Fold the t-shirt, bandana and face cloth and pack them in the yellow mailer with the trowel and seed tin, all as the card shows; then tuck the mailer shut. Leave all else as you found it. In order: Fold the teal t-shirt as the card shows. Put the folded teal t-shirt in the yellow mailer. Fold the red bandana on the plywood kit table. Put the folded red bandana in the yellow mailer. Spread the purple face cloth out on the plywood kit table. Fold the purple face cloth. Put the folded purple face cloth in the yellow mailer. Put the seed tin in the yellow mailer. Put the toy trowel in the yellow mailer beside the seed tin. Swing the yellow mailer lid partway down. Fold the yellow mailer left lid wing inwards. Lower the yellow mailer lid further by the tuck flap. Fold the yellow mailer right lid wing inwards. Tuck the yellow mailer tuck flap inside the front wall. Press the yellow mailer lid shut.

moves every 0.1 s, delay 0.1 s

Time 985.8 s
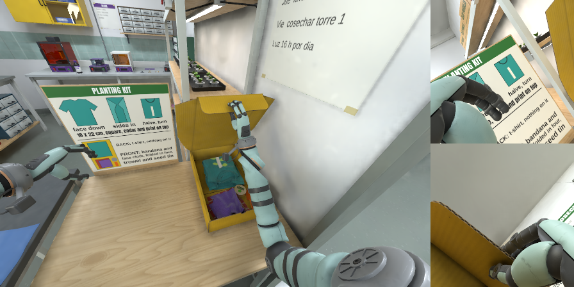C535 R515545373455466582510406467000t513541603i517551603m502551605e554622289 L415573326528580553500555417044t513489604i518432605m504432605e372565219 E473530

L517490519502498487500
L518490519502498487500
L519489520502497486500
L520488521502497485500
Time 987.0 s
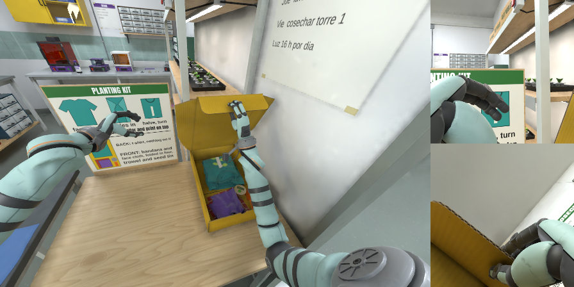C535 R515545372455466582510406467000t513541603i517551603m502551605e554622289 L442556358562548563541549423044t513489604i518432605m504432605e395582253 E473530

L522487522502498492500
Rt502516492i500491497 L522490519502499493500
L522493517501499493500
L522497514501499495500
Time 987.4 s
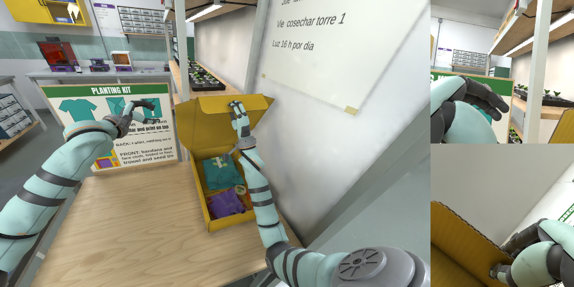C535 R515545372455466582510406467000t513541603i517551604m502551605e554622289 L452551368566538565548545425044t513489604i518432605m504432605e407582264 E473530

L522500511501500498500
L522503509500502500500
L521506509500502501500
L518507508500502501500e509496507
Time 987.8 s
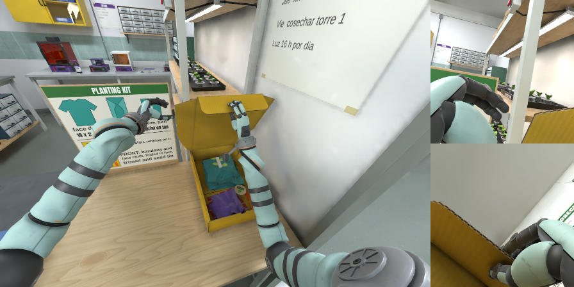C535 R515545372455466582510406467000t513541603i517551604m502551605e554622289 L461551373568535565549544425044t513489604i518432605m504432605e417581269 E473530

L517507506500502501500e507496506
L515507504500502501500
L513506503
L507503501
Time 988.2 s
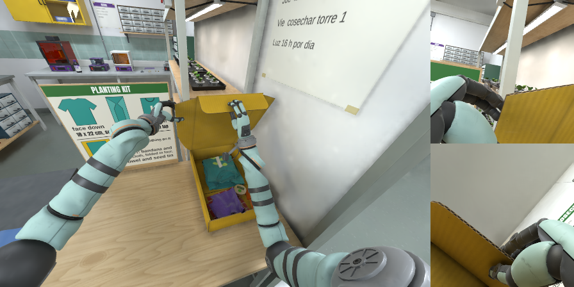C536 R515545372455466582510406467000t513541603i517551604m502551605e554622289 L470554377570536562546544423044t513489604i518432605m504432605e421580271 E473530

hold
hold
hold
hold
L501500497
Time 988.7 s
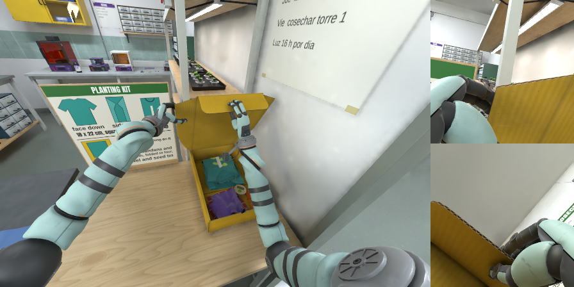C536 R515545372455466582510406467000t513541603i517551604m502551605e554622289 L471556377570536562546544423044t513489604i518432605m504432605e422581271 E473530

L502501494
L502502493
L502502493
L502502492
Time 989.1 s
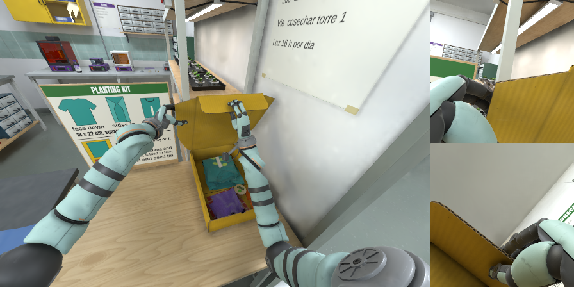C536 R515545372455466582510406467000t513541603i517551604m502551605e554622289 L472556376570536562546544423044t513489604i518432605m504432605e422583270 E473530

L502502492500499500500
L503503492
L503503492500499499500
L503503492
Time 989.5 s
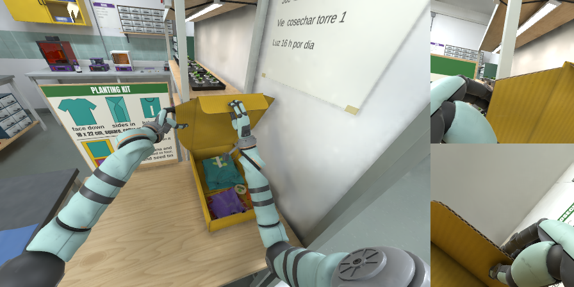C536 R515545372455466582510406467000t513541603i517551604m502551605e554622289 L473558373569536563546544423046t513489604i518431605m504430606e423586269 E473530

L504502493m499503499e498503497
L504503493500499500500e497501497
L504503492500499499500i499504501m500505499e499503497
L505503493500499499500e500504498
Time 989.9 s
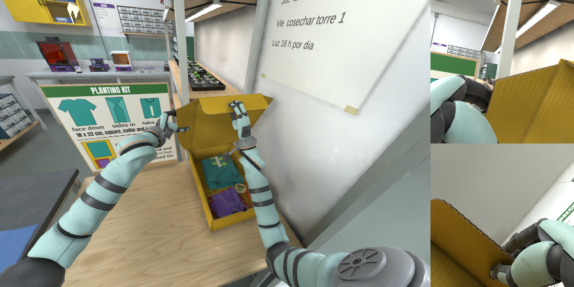C535 R515545372455466582510406467000t512541603i517551604m502551604e554623288 L474560370568535564548544424048t513489604i518429605m503429605e423589267 E473530

L507503493i499506500m500506499e500503499
L508503494m500507499e501502499
L509502494500500499500i500507500e502502499
L509503494i500507500m501507500
